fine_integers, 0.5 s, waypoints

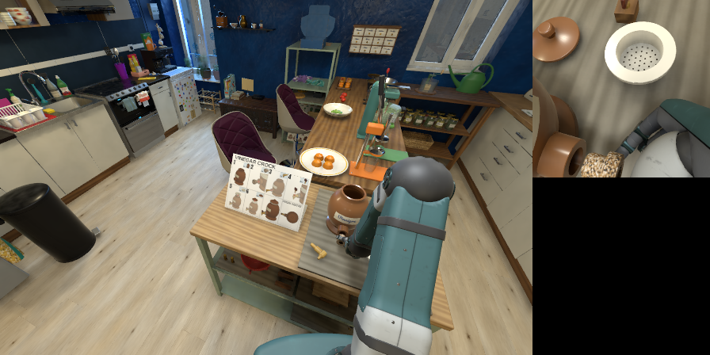R 515 -154 941, 76 28 -59, -30 -65 -70, 22, tips 15 20 124, 15 69 125, 7 45 63. Base. Camera 25 172 1724, 76 0 -65, 0 -100 0
51512,-15352,94054,-22405,7904,-9280,2177,1538,2025,12437,1493,6931,12538,664,4472,6281,0,0,0

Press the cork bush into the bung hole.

51721,-15507,94160,-22326,7978,-9421,639,1626,3169,12243,1629,5852,12319,665,4427,6305,0,0,2
